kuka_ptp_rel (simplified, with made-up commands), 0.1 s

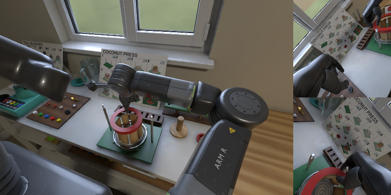R joints 116 23 -84 113 -106 83 -112, 476 18 879, -8 -3 -100, 92 39 -9, 5, tips 16 33 124, 16 60 125, 6 45 63, -10 43 56, -22 42 51. L joints 149 88 -99 124 102 -81 15, 410 331 955, 0 0 -100, -91 42 0, 14, tips 15 -26 124, 15 -67 126, 7 -43 74, -10 -40 66, -22 -39 59. Torso joints 126. Base. Camera 113 -221 1288, 71 29 -64, 35 -94 -4

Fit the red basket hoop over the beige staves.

R: PTP_REL {A1 -0.09, A2 0.23, A3 -0.03, A4 0.09, A5 -0.07, A6 -0.08, A7 -0.13}
R: GRIP(0.0)
